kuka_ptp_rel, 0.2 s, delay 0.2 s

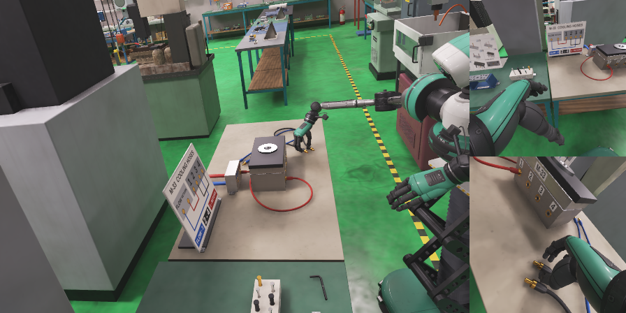R joints 10 70 1 64 100 -63 -49, 451 -600 22, -2 7 -100, 95 30 0, 28, tips 15 25 124, 23 68 125, 6 68 125, -10 40 66, -21 39 59. L joints 64 114 -48 137 116 -43 33, 369 251 261, -1 -51 -86, -100 3 -1, 96, tips 15 12 123, 21 -106 124, 4 -106 125, -13 -107 122, -28 -104 102. Torso joints 274. Base. Camera 868 1049 880, -3 -89 -45, -98 10 -14

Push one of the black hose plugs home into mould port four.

R: PTP_REL {A1 0.58, A2 -0.43, A3 -0.79, A4 -0.58, A5 -0.03, A6 0.33, A7 -0.49}
L: PTP_REL {A1 -0.04, A2 -0.06, A3 0.05, A4 -0.02, A5 -0.05, A6 -0.02, A7 0.06}
